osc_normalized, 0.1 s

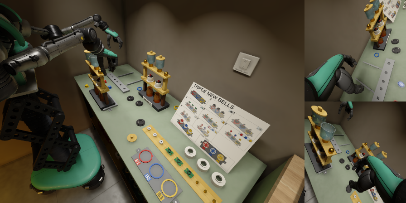R 388 -256 1111, 0 0 -100, 86 50 0, 32, tips 15 23 124, 24 71 126, 6 70 126, -10 41 66, -21 39 60. L 619 179 1083, 0 0 -100, -82 58 0, 68, tips 15 -5 124, 24 -88 126, 6 -88 125, -10 -40 66, -21 -39 59. Base. Camera 173 -913 1443, 48 61 -62, 80 -59 4

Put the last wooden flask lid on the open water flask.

[-0.002, -0.136, -0.061, -0.002, 0.007, 0.001, 0.33, 0.000, 0.000, 0.000, 0.000, 0.000, 0.000, 0.000, 0.000, 0.000, 0.000, 0.000, 0.000, 0.000, 0.000, 0.000, 0.000, 0.000, 0.000, 0.000, 0.000, 0.000, -0.42, 0.000, 0.000, 0.000, 0.000, 0.000, 0.000, 0.000, 0.000, 0.000, 0.000, 0.000, 0.000, 0.000, 0.000, 0.000, 0.000, 0.000, 0.000]
